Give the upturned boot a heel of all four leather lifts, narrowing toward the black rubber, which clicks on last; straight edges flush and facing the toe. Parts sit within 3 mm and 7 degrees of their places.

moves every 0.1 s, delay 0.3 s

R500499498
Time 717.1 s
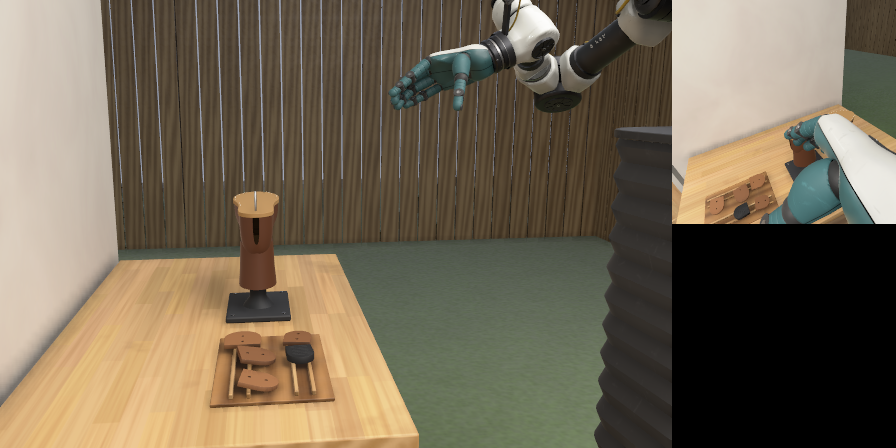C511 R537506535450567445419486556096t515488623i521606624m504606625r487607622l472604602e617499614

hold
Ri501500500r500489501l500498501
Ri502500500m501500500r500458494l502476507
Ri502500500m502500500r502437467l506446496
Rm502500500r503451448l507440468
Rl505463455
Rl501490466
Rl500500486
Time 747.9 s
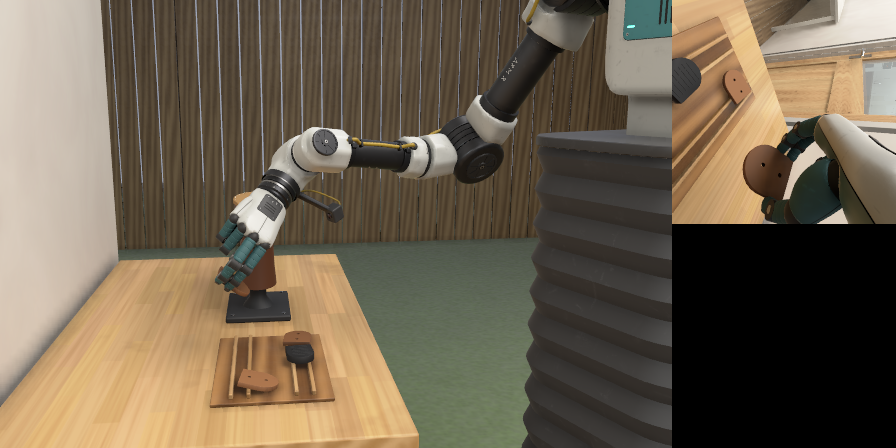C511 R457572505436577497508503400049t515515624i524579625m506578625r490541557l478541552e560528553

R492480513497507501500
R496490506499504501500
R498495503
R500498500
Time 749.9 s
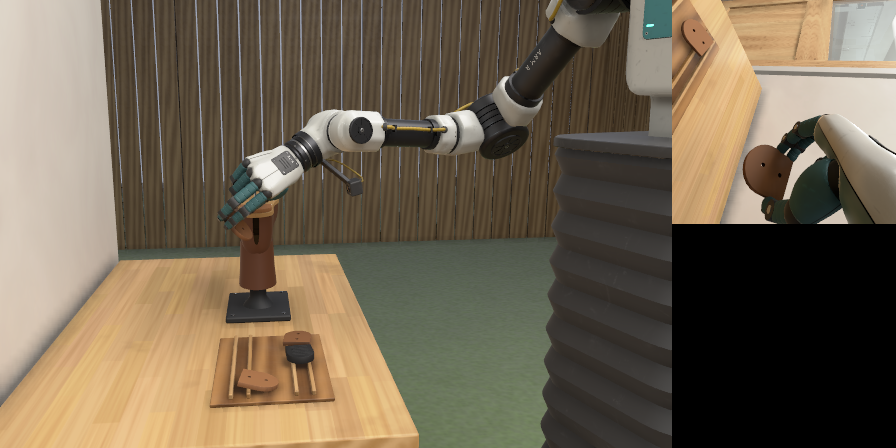C511 R460553526426566514475494403049t515515624i524579625m506578625r490542556l478542551e575518564

hold
hold
hold
hold
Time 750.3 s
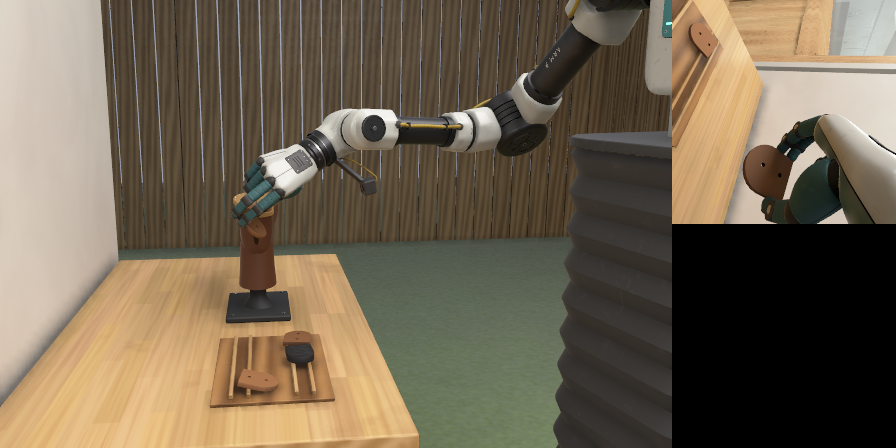C511 R463553529426566517472494404049t515515624i524579625m506578625r490542556l478542551e581517563

hold
hold
hold
hold
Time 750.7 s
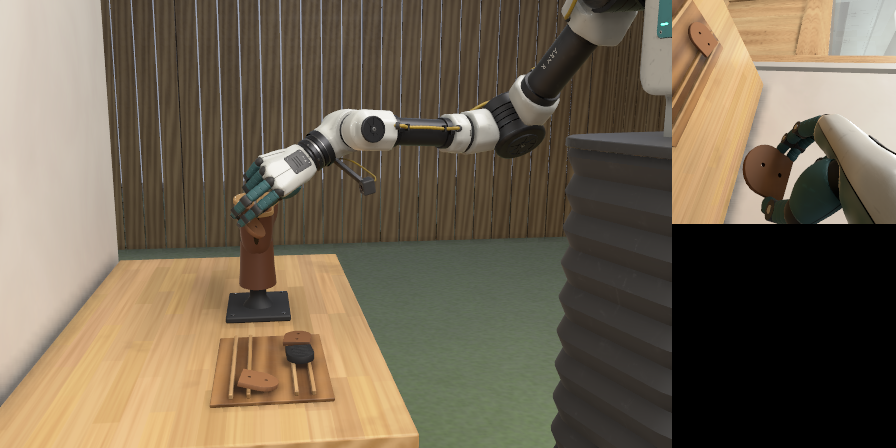C511 R463553529426566517473494404049t515515624i524579625m506578625r490542556l478542551e581518562

hold
R496491502499501501500
R489482508498502501500
R478469518497506502500
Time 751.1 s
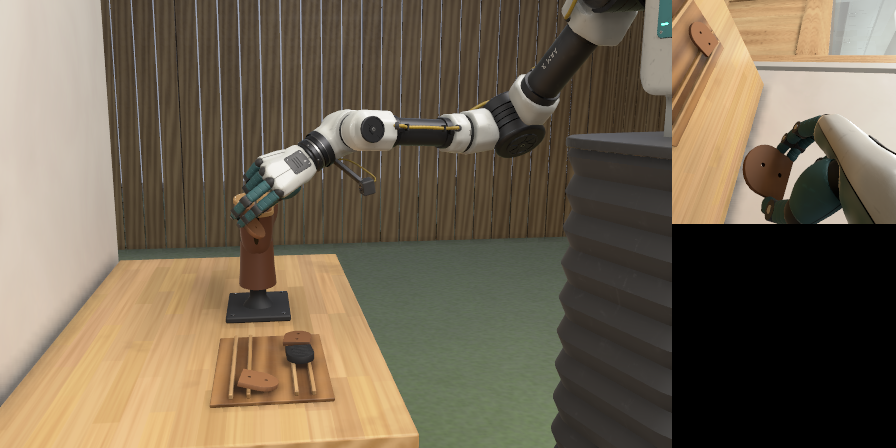C511 R463553530427566517473493404049t515515624i524579625m506578625r490542556l478542551e581518563

R471459527495509501500
R472457535492514500500
R478462539490518498500
R489475537488521494500
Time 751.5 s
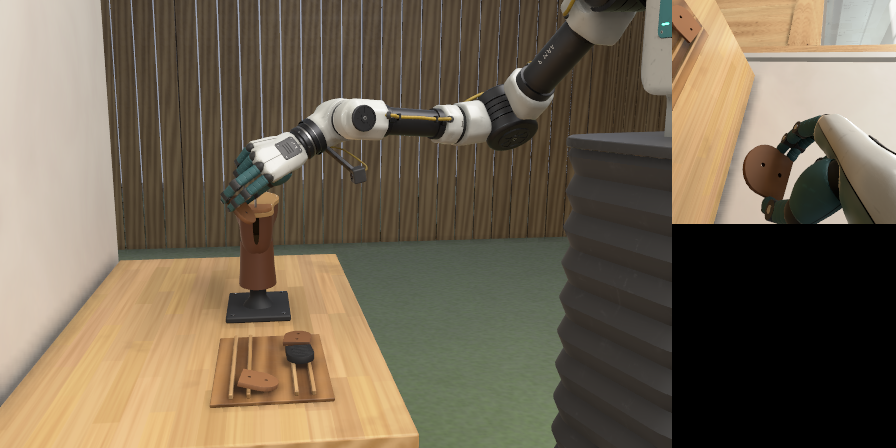C511 R457546534426565518468490406049t515515624i524579625m506578625r490542556l478542551e578514564

R498485533485523490500
R505494529482524486500
R508498526481525483500
R510502522481525481500
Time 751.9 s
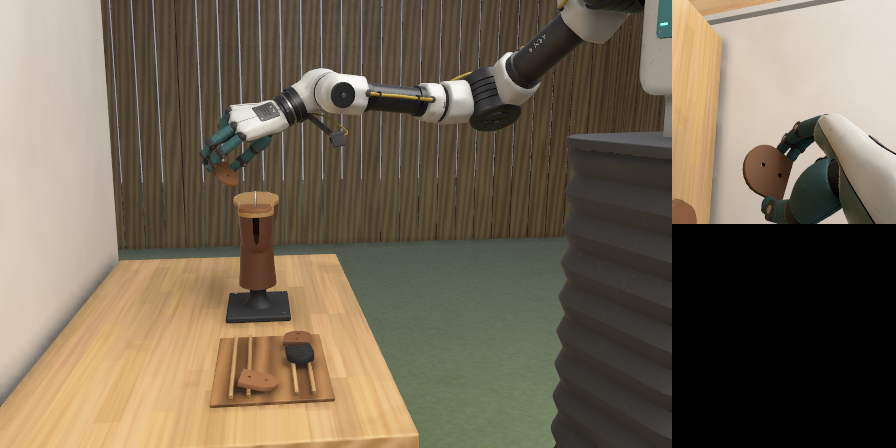C511 R450534550435572525446479419049t515515624i524579625m506578625r490542556l478542551e572506568

R512504519480525480500
R513508517480526480500
R514510515481525480500
R513512512484524481500
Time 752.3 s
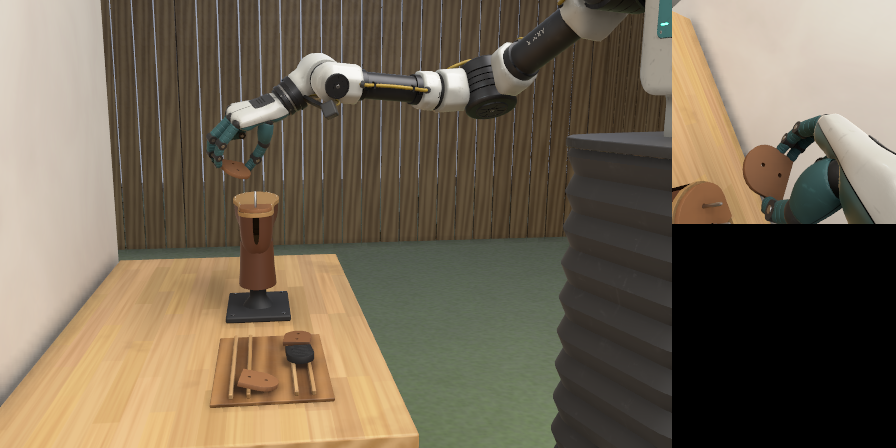C511 R454535560462590521418478448049t515515624i524579625m506578625r490542556l478542551e571501571

R511512508487520484500
R507513504492512490500
R504514501
R502509500499501499500
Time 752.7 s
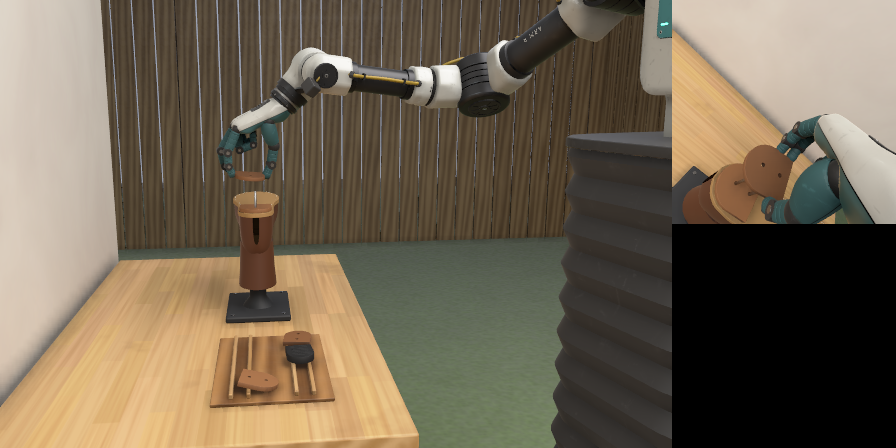C511 R460540565492600505402493482049t515515624i524579625m506578625r490542556l478542551e568500570

R501504499
R501499499
R501498499501500500500
hold
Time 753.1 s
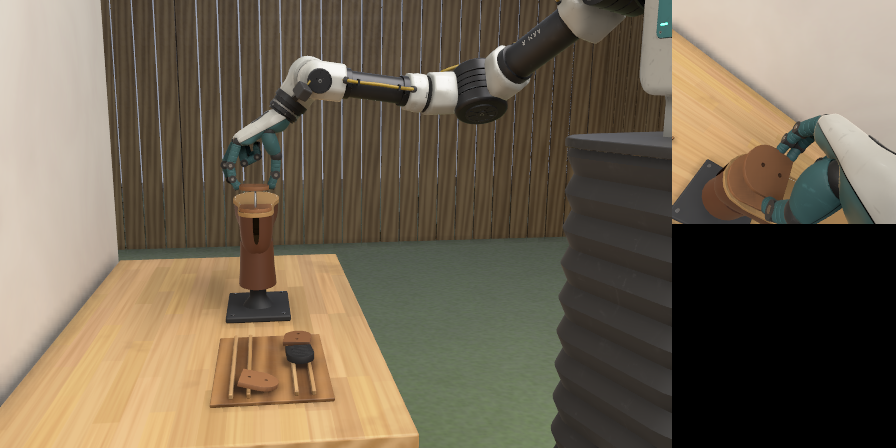C511 R461545566498600499401498490049t515515624i524579625m506578625r490542556l478542551e567503567

hold
hold
Rt500515498i500493500m500492499r500501500
hold
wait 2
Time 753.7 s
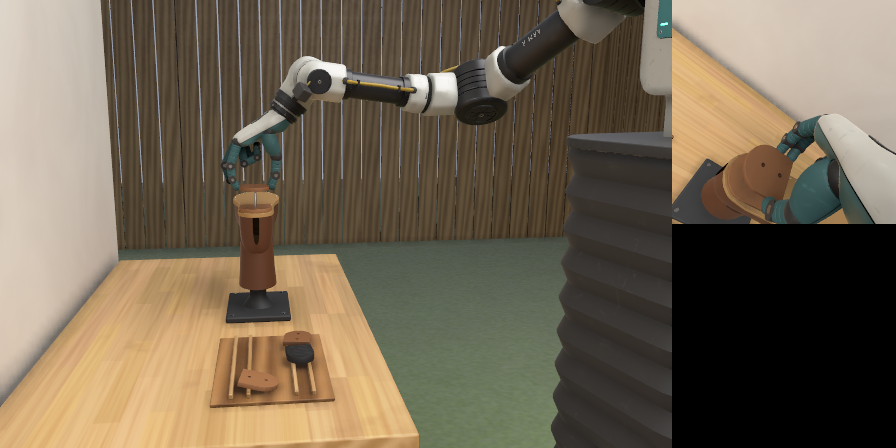C511 R461545566499600500401499490049t515515624i524579625m506578625r490542556l478542551e566503567

hold
R502498498501501500500
R503499498502502500500
R503501498
R502502498
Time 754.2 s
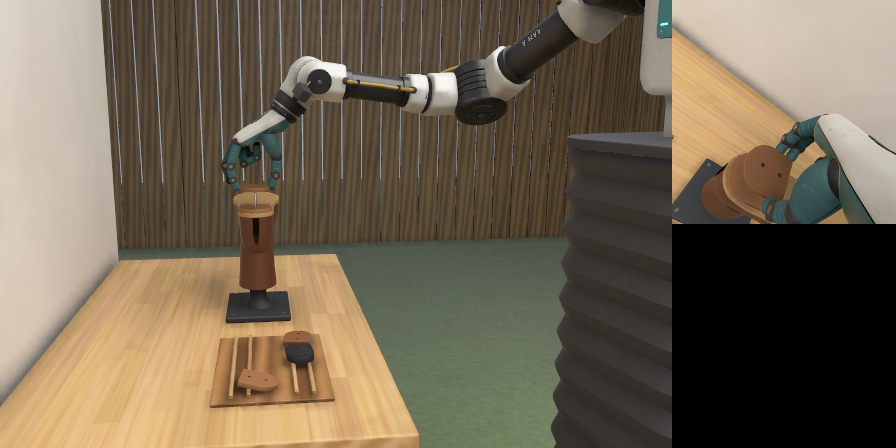C511 R461545566499600500401499490049t514515624i524579626m506579626r490543556l478542551e566503567

R501503499
R501504499
R501504499
R501504499
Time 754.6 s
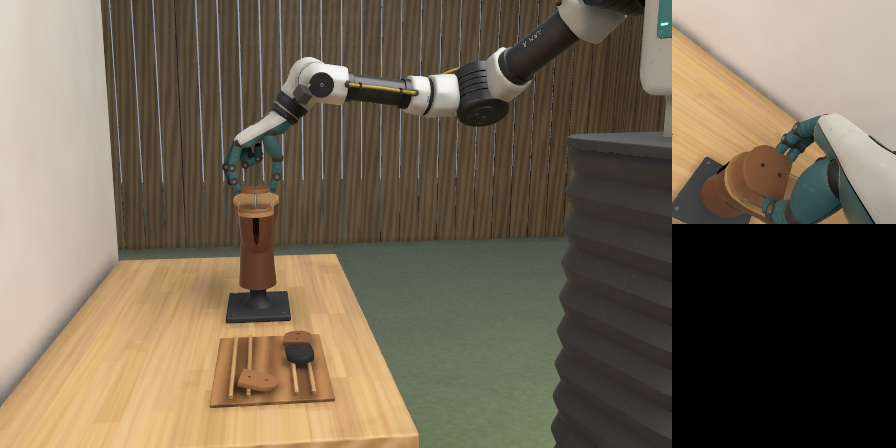C511 R462546565499600502400499491049t514515624i524579626m506579626r490543556l478542551e567504567

R501504499
R501503499
R501503499
R501503499t502515498m499492498
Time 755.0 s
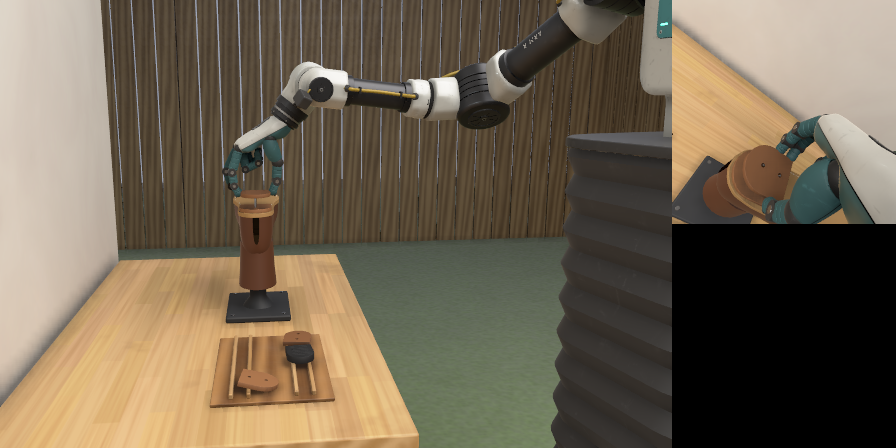C511 R462548565499600502400499491049t514515624i524579626m506579626r490543556l478542551e567505566

R501504499
R501504499
R501504499
R501503499
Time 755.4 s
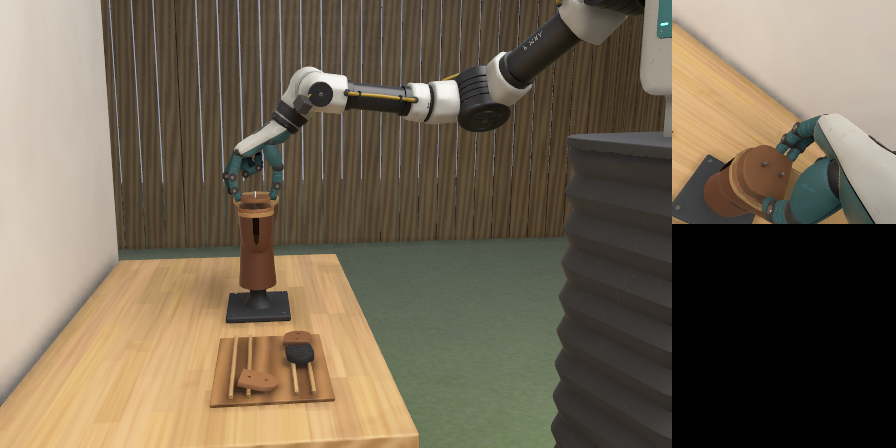C511 R462550566499600502400499491049t514515624i524579626m506579626r490543556l478542551e567506565

hold
hold
R501499499
hold
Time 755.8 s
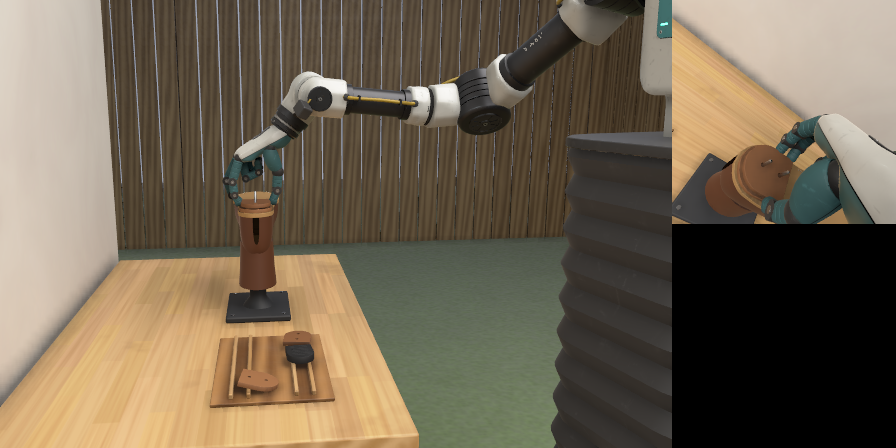C511 R462552566499600502400499491049t515515624i524579626m505578625r490543556l478542551e567507564

hold
Rt500508499i500497499m500496499
Rt500501500i500500501m500499500
Rt500498500i500502500m500502500
Rt500496500i500504500m500504500
Rt500496500i500504500m500504500
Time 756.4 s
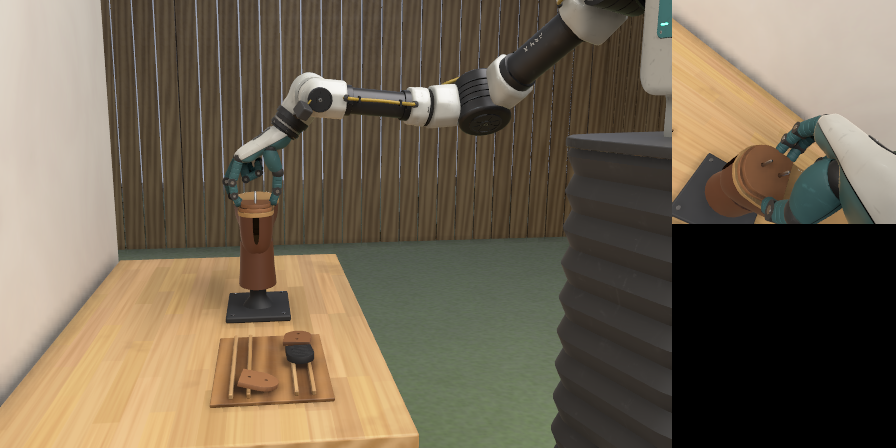C511 R462552566498600502400499491049t515514624i524579626m505578625r490543556l478542551e567507564

Ri500503500m500503500
Rt500499500r500499502l500499503
Rr500498506
R501493499m501500500r500499505l501498506
